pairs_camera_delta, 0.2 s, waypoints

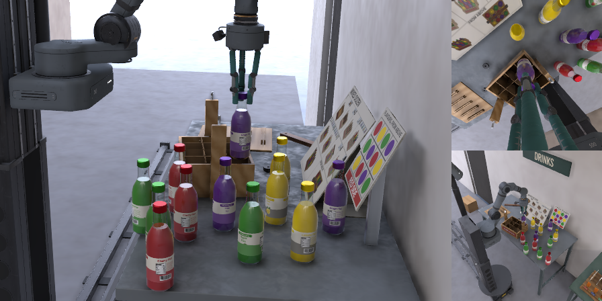R 44 -142 1687, -3 95 32, 9 32 -94, 29. Base. Camera 660, 3 -95 -31

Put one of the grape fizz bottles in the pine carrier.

position x=-1 y=+5 z=+1 grip=-28 | base forward=+0 left=+0 turn_left=+0.0
